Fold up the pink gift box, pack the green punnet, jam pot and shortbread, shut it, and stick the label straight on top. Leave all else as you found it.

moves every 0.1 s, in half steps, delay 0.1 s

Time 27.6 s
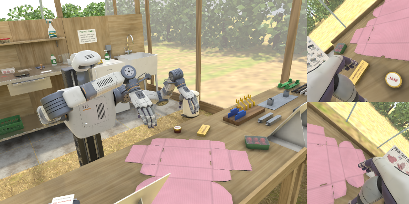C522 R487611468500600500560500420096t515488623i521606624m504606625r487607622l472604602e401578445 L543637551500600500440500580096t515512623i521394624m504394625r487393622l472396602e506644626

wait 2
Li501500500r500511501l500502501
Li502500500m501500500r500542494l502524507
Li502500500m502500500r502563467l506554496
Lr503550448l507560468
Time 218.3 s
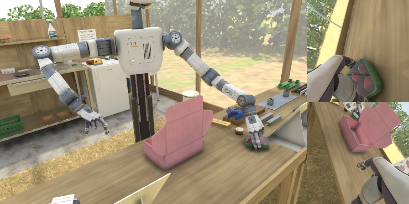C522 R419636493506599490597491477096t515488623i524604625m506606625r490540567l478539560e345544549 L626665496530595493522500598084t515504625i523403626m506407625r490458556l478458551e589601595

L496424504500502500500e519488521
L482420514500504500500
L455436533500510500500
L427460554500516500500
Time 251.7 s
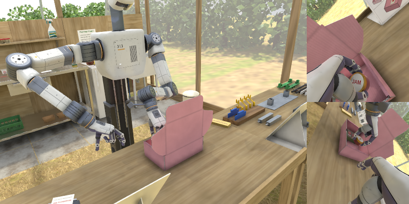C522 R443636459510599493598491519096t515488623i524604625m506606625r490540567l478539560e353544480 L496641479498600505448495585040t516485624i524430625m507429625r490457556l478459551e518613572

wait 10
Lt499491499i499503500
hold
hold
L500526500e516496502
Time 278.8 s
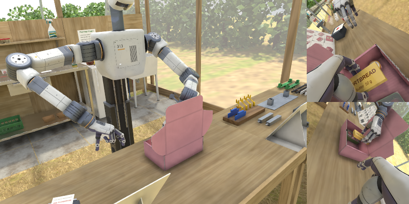C522 R443636459510599493598491519096t515488623i524604625m506606625r490540567l478539560e353544479 L514642480500600500580500560046t516487625i523427625m506426625r490457556l478459551e550593572

hold
L498524500
L498548498
L496564498500502500500
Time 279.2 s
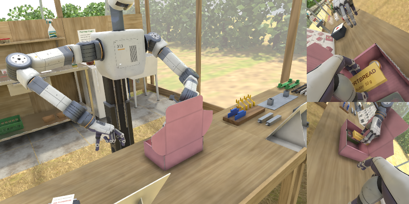C522 R443636459510599493598491519096t515488623i524604625m506606625r490540567l478539560e353544479 L514645480500600500580500560046t515487625i523427625m506426625r490457556l478459551e550593572

L498562498
L496560498
L498556500
L504536504
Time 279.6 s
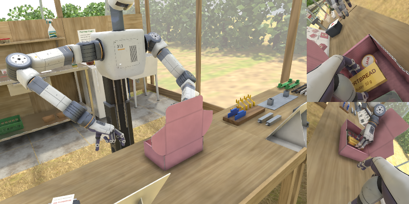C522 R443636459510599493598491519096t515488623i524604625m506606625r490540567l478539560e353544479 L513657479500600500581500559046t515487625i523427625m506426625r490457556l478459551e545597571

L512516508
L516500510
L514500512e514494508
L506508504e506496500
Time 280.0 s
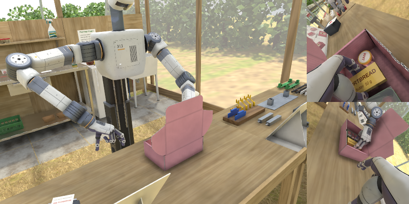C522 R443636459510599493598491519096t515488623i524604625m506606625r490540567l478539560e353544479 L515661481500600500581500559045t515487625i523427625m506426625r490457556l478459551e544598572

L494518496
L488524492
L486522490
L492512494
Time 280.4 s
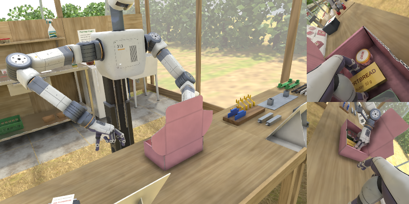C522 R443636459510599493598491519096t515488623i524604625m506606625r490540567l478539560e353544479 L514664480500600500581500559045t515487625i523427625m506426625r490457556l478459551e544598571

hold
L500500500
hold
hold
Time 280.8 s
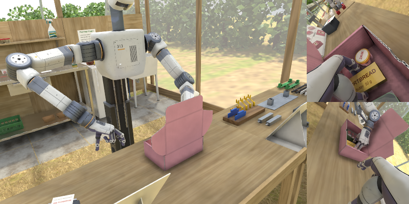C522 R443636459510599493598491519096t515488623i524604625m506606625r490540567l478539560e353544479 L514665480500600500581500559045t515487625i523427625m506426625r490457556l478459551e542599570

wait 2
Lt500495500i500503500m500502500
Lt500499500i500501500m500501500
Lt500502500i500498500m500498500
Lt500504500i500496500m500496500
Lt500504500i500496500m500495500
Lt500502500i500494500m500495500r500501501l500500501
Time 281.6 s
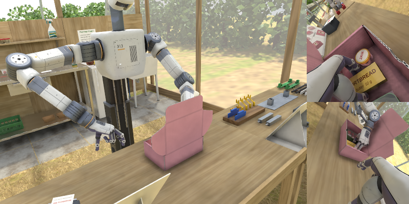C522 R443636459510599493598491519096t515488623i524604625m506606625r490540567l478539560e353544479 L514665480500600500581500559050t515490625i524424626m506424625r490457556l478459551e542599570

Lt500498500r500502504l500500503
Lm500498500l500501503
Lr500501506l501502505
Lr500501505l501501503
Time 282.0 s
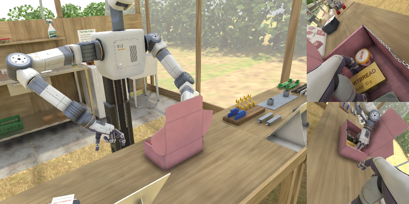C522 R443636459510599493598491519096t515488623i524604625m506606625r490540567l478539560e353544479 L514665480500600500581500559056t515490625i524419626m506419625r490459559l478459554e542599570

Lt500499500r500500504l500500503
Lr500500502l500500502
Lr500500502
hold
Ll501500501
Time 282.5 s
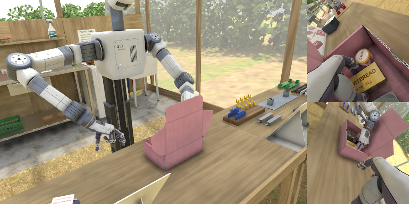C522 R443636459510599493598491519096t515488623i524604625m506606625r490540567l478539560e353544479 L514665480500600500581500559055t515489625i524419626m506419625r490460565l478460558e542599570

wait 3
R508492496510512498500t500506501i500497500m500496500 L500476500
R518484492520522493500t500517501i500488500m500487500 L500448500
R522480489524528491500t500516501m500487500 L500418498
R522482489526530493500t500513500i500493499m500488500 L502404502
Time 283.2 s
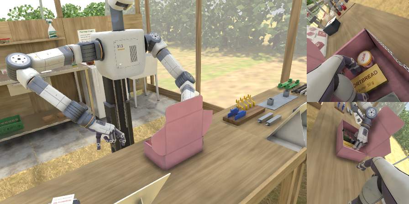C522 R445634458512599499599489511089t515495624i524598627m506600625r490540567l478539560e353544479 L514661480500600500581500559055t515489625i524419626m506419625r490460566l479460559e544598571

R522482489526530493500t500513500i500491499m500488500 L508406508502494504500
R522482487524530491500t500513500i500488500m500488500 L518424515502486508500
R520482489524528491500t500507500i500488500m500488500 L529448525502478514500
R520482489524528493500t500503500i500495500m500495500 L537466535504472518500
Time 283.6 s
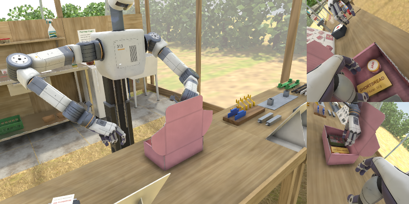C522 R450630457518597513598483488055t515513624i524584625m506584625r490540567l478539560e354544478 L515643481498600500578502562055t515489625i524419626m506419625r490460566l479460559e551593574

R522482489526528493500t500502500i500495500m500495500 L541476539505468520500
R522482489524530493500t500499500i500499500m501500500 L543476539503466520500
R520484491524530491500t500504500i500497500m500497500r500501498l501500499 L541478539503466520500e530500567
R520482491524528491500t500502500r500500499l501500500 L541478539505466520500
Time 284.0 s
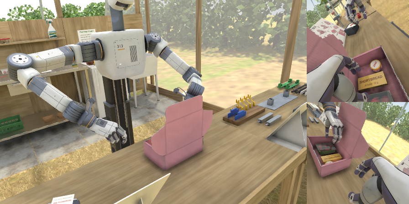C522 R454627455527593526592483466045t515517624i524577625m506577625r490540567l478539560e355544478 L523636488485599500562510578055t515489625i524419626m506419625r490460566l479460559e557595586

R520482491526528491500t500504500i500498500r500500499l500500499 L541476537505466520500
R522482489526530493500t500499500i501500500m500501500r500500501l500499500 L541478539505466520500
R520484491526530493500t500499500i500499500m500501500 L543478541503466520500
R520484491524528493500t500499500 L543478541502466518500
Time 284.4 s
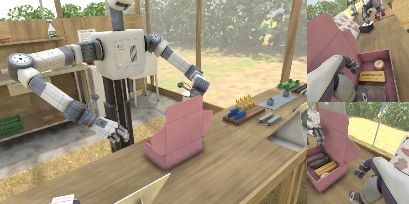C522 R459623453538586535582486445041t515519624i524575625m506575625r490540566l479539559e356544477 L530631496471596497540514590055t515489625i524419626m506419625r490460566l479460559e562594600

R520484491524528491500m500499500 L543476541505468520500
R520482491524530491500 L539478539505468520500
R520484491526530493500 L541478539503466520500
R518484492524528493500 L541478539503466520500
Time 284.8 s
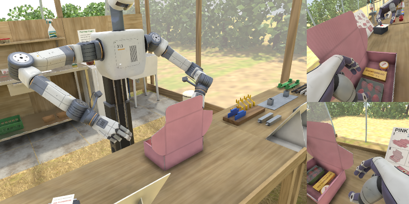C522 R463619452550577540569493428041t515518624i524575625m506575625r490540566l479539560e357543476 L538626504460591491516516597055t515489625i524419626m506419625r490460566l479460559e564593613

R512490496514518496500 L541476541505468520500
L541478541505468520500
L539478541502466518500
L539478541502466518500
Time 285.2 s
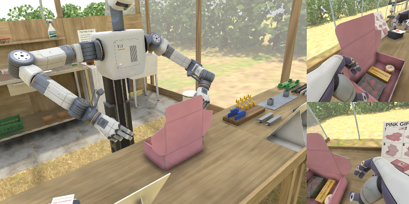C522 R466617451558571541558500419041t515518624i524575625m506575625r490540566l479539560e358541475 L546622512451585483490515598055t515489625i524419626m506419625r490460566l479460559e565589626

R500500500 L539478539505466520500
L541480537505468520500
L549488531503468520500
L555496521503466520500
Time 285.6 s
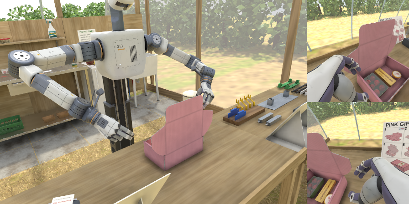C522 R466617451558571541558500419041t515518624i524575625m506575625r490540566l479539560e358541475 L554617520445579472465509593055t515489625i524419626m506419625r490460566l479460559e566583638

L558502514505466520500
L556502512504468518500
L536502509502480512500
L514502504500492504500
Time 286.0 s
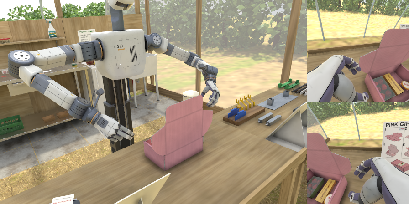C522 R466617451557571541558500419041t515518624i524575625m506575625r490540566l479539560e358541475 L565616523443572461444501583055t515489625i524419626m506419625r490460566l479460559e566579644

hold
hold
hold
hold
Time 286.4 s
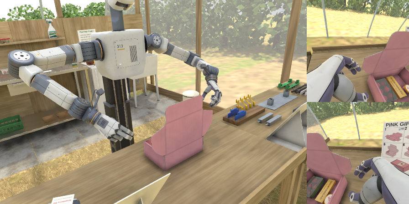C522 R466617451557571541558500419041t515518624i524575625m506575625r490540566l479539560e358541475 L567616524443571458441500581055t515489625i524419626m506419625r490460566l479460559e566579645

hold
R502498502
hold
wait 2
L485482462490500494500t500495500i500505500m500505501
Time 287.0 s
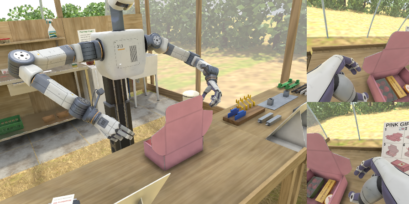C522 R466616451557571541558500419041t515518624i524575625m506575625r490540566l479539560e359540475 L567616524443571459441500581055t515489625i524419626m506419625r490460566l479460559e566579645

Rt500505500i500498500m500498500r500500499l500501499 L470466425480500491500t500490500
Rt500503500i500497500m500497500l500501500 L461458403474500487500t500495500i500505500m500505500
Rt500504500i500498500m500498500 L461458401474500487500t500496500i500506500m500505500
Rt500500499i501500500m501500500l500500501 L461458403474500487500t500499499i500502499m500502499
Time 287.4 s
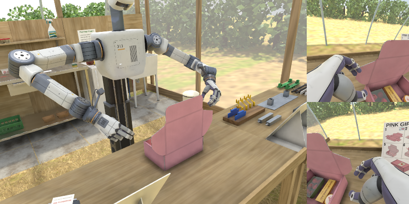C522 R466616451557571541558500419037t515521624i524573625m506573625r490540566l479539559e359540475 L563611511447569451442512580043t515482625i524423626m506424626r490460566l479460559e565586637

Rt500500499i500499500m501500500r500500501 L463460407474500487500t500493499i500503499m500504499r500500499l500500499
Rt500499500 L464474417476498487500t500498500m500501500r500500501l500501501
Rm500499500 L462494427480498487500t500495499i500504500m500503499r500500499l500500499
L462518441482500488500t500501500i500499500m500499500r500500501l500500501
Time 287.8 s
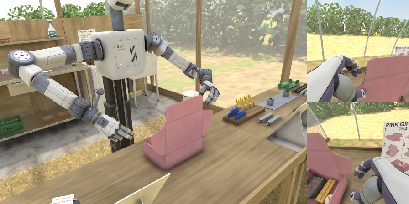C522 R466616451557571541558500419035t515522624i524572625m507573625r491540566l479539560e359540475 L555603492453564439444532577035t515477624i524427625m506428625r490460565l479461559e560596621

Ri500501500 L465532455482500488500i500500501m500500501
L477524477471500481500m500499501
L490506496461500471500
L496496506455500467500
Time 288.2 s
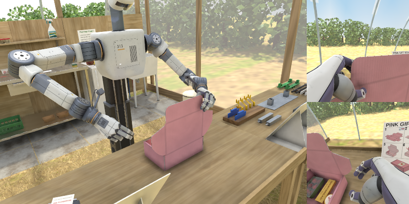C522 R466617451557571541558500419036t515521624i524572625m507572625r490540566l479539560e359540475 L549607482459559430448548571035t515478624i524428626m506428626r490460566l478461560e553604614

L496498510453500467500
L494500510453500467500
L492502510453500467500
L490504510453500467500t498499500
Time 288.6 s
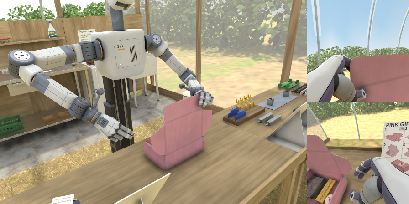C522 R466616451557571541558500419036t515521624i524572625m507572625r490540566l479539560e359540475 L548606483471542414464578550037t517479624i524428626m506428626r490460566l478461560e554603618

L490504510453500467500i500500499
L492506508453500467500t495497500
L494506508451500465500t495497500i500502500m500501500
L494504506451498465500t496493499i500504500m500503499r500500498l501500499
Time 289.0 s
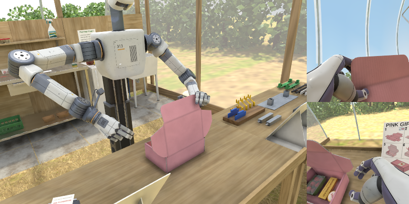C522 R466616451557571541558500419036t515521624i524572625m507572625r490540566l479539560e359540475 L547606485478519404484596523040t519482625i523427625m506428626r490460566l478461560e553605615

L494504506451498465500t496489498i500506500m500505499r500500497l501500497
L494502506451500465500r500500497
L496502506453500467500m500502499r500500497l501500497
L496502502469500479500t496497500i501501500m500499500r500500497
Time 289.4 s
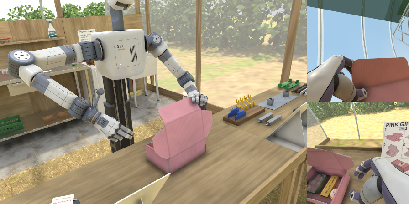C522 R466616451557571541558500419036t515521624i524572625m507572625r490540566l479539560e359540475 L545606487479493402507599491031t520477624i523430625m506432625r490460564l479461557e549607606

L500500498490498492500t495501500i501500500m500498500r500500497l500500498
L506494498514498512500t496502500i501499500m500497501r500499498l500499498
L512494498535498525500t496503500l500499500
L516494498547500535500r500499501l500500501
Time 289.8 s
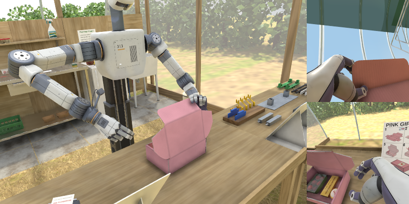C522 R466617451557571541558500419036t515521624i524572625m507572625r490540566l479539560e359540475 L545605487479485403513598482030t519475624i523430625m506431625r490460560l479460555e548608602

L518494498549500535500t496503500r500500502l500501502
L518496498551500537500i500499500m500499500r500500502l500501502
L516496496551500537500t499502500r500500502
L516494496549498537500t500501501m500499500r500500502l500500502
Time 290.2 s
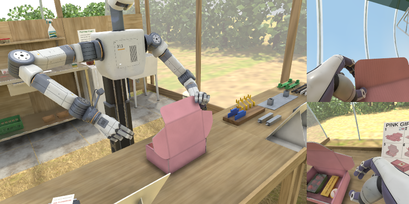C522 R466616451557571541558500419036t515521624i524572625m507572625r490540566l479539560e359540475 L548605487479513403489598516034t515478624i524429625m506429625r490459562l478461556e552605615

R504500498 L516492498549498535500r500500502
R528496487502500498500 L522496503549500535500r500500502l500500502
R553492475504500496500 L530498509549500535500r500500502
R569492466e561500462 L538500511549500535500l501500501
